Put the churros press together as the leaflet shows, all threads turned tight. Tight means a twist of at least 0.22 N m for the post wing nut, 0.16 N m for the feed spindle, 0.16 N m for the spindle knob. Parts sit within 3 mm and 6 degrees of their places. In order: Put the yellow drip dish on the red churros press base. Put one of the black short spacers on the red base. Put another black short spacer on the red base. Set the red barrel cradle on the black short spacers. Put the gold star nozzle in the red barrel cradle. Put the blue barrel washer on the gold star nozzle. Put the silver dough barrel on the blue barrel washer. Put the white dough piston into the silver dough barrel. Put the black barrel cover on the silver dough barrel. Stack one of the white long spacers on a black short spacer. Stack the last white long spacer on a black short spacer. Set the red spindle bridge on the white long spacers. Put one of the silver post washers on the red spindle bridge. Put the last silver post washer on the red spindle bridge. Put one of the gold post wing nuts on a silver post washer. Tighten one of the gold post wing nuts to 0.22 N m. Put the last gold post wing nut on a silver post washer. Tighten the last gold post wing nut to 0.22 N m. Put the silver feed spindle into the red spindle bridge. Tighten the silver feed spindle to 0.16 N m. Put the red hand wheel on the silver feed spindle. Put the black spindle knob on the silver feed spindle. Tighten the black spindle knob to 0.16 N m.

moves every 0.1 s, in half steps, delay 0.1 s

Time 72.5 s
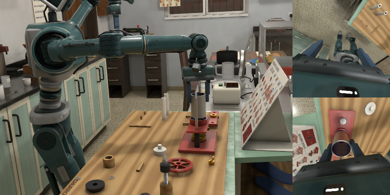C516 R543597569500600500400500497054e469539555 L461541706500600501513501401110e423499769

R499512502
R499510502
R500510500
R500506500
hold
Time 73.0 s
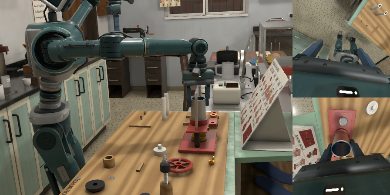C516 R543600569500600500400500497054e469540555 L461541706500600501513501401110e423499769

hold
R500502500500500500517
hold
hold
hold
hold
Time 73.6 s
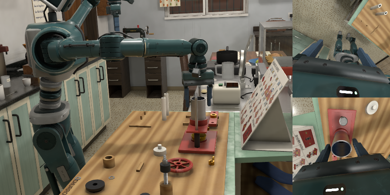C516 R543600569500600500400500497071e469540555 L461541706500600501513501401110e423499769

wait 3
R500476500
R500452500
R500436500
R496434498500500500467e495466502
R484436493
